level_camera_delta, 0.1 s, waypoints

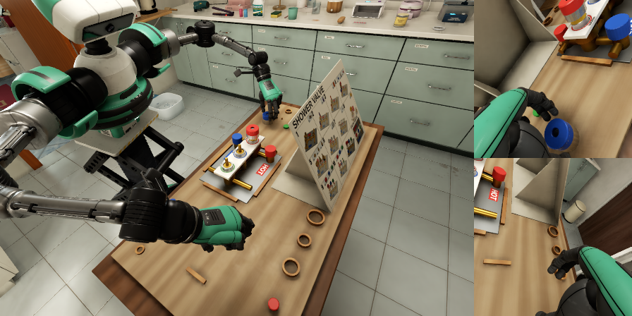R -64 461 232, 0 100 0, 91 0 41, 57, tips 15 11 125, 24 82 125, 6 83 126, -10 40 66, -22 39 60. L 84 546 830, 0 100 0, -42 0 91, 55, tips 15 -12 125, 24 -82 125, 6 -82 126, -10 -41 66, -21 -39 59. Base. Camera 604, -6 69 72, 100 8 0

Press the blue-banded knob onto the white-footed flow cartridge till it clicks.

R500500500500500501499t500500500i500500500m500500500r500500498l501499500 L500501500500499500499t500500500i499500500m500500500r500500499l501500500 B500500500
